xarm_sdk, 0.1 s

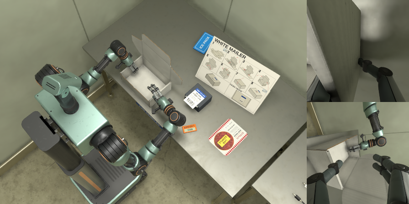R 460 -52 984, 12 94 -30, 4 30 95, 72, tips 0 -46 146, 12 44 147, -12 44 147. L 524 212 831, 17 -22 -96, 4 98 -21, 4, tips 0 7 143, 12 -14 144, -12 -13 145. Base. Camera -24 -678 2672, 24 32 -92, 74 -67 -4
right.set_servo_cartesian([459.9, -52.0, 983.9, 107.7, -0.2, 172.6])
right.set_gripper_position(487)
right.move_thumb(0.0, -45.5, 145.8)
right.move_index(11.5, 43.8, 146.6)
right.move_middle(-11.5, 43.8, 146.7)
left.set_servo_cartesian([524.0, 211.8, 830.5, -167.4, 10.3, 179.9])
left.set_gripper_position(27)
left.move_thumb(0.0, 7.2, 143.3)
left.move_index(11.5, -14.4, 144.0)
left.move_middle(-11.5, -13.5, 145.2)
base.move(0.0, 0.0, 0.0)

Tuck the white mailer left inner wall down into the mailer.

right.set_servo_cartesian([459.9, -52.0, 983.5, 107.7, -0.2, 172.6])
right.move_thumb(0.0, -45.9, 145.8)
right.move_index(11.5, 43.5, 146.4)
right.move_middle(-11.5, 43.6, 146.4)
left.set_servo_cartesian([524.5, 211.2, 827.5, -168.3, 10.7, 179.8])
left.set_gripper_position(0)
left.move_thumb(0.0, -7.8, 136.3)
left.move_index(11.5, -7.4, 142.0)
left.move_middle(-11.5, 0.5, 140.2)
base.move(0.0, 0.2, 0.0)
